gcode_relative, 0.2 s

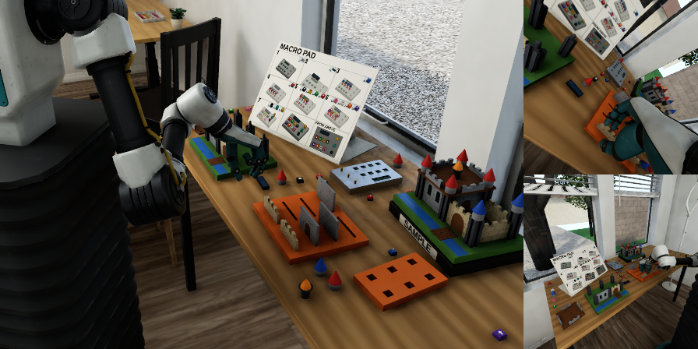R 270 -413 113, -17 -12 -98, 59 -81 -1, 23, tips 15 28 125, 24 66 125, 6 66 125, -10 40 66, -22 39 60. Base. Camera -777 -643 728, 85 16 -50, 18 -98 0

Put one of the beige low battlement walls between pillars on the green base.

G91 G1 X-0.5 Y-3.0 Z-0.3 A0.1 B0.0 C-0.1 S23.0
M100 (base) 6.4 -34.5 -3.2
